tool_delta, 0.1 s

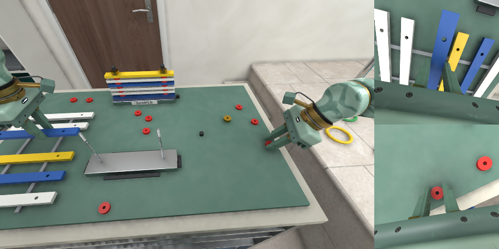R 257 396 301, -46 88 10, 19 -1 98, 24. L -399 338 294, 0 100 1, 7 1 -100, 24. Base. Head -4 46. Camera 425, 0 73 69, 100 0 0

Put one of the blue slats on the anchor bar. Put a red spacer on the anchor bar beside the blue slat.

R500500500500500500495 L527510457498500500491 B500500500
